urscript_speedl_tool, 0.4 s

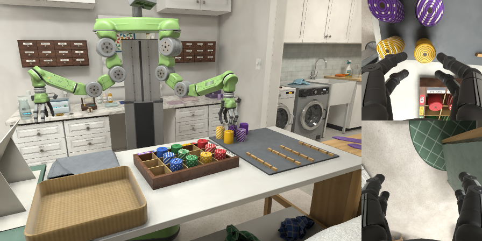R -805 361 1375, 1 100 0, 12 0 -99, 126, tips 18 -74 147, 18 74 147, -18 74 147, -18 -74 147. L 272 399 1362, 1 100 0, 46 -1 -89, 51, tips 19 33 146, 18 -33 147, -18 -33 147, -18 34 146. Base. Camera 535, 0 27 96, 100 1 0

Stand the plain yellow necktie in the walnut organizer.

speedl(in_tool([0.022, 0.014, -0.010, 0.02, -0.02, 0.00]), a=5) # right
rq_move(0) # right
set_thumb([0.000, 0.000, 0.000]) # right
set_index([0.000, 0.000, 0.000]) # right
set_middle([0.000, 0.000, 0.000]) # right
set_ring([0.000, 0.000, 0.000]) # right
speedl(in_tool([0.015, 0.020, 0.017, 0.02, -0.02, 0.00]), a=5) # left
rq_move(152) # left
set_thumb([0.000, 0.000, 0.000]) # left
set_index([0.000, 0.000, 0.000]) # left
set_middle([0.000, 0.000, 0.000]) # left
set_ring([0.000, 0.000, 0.000]) # left
set_base([-0.004, 0.012, 0.011])
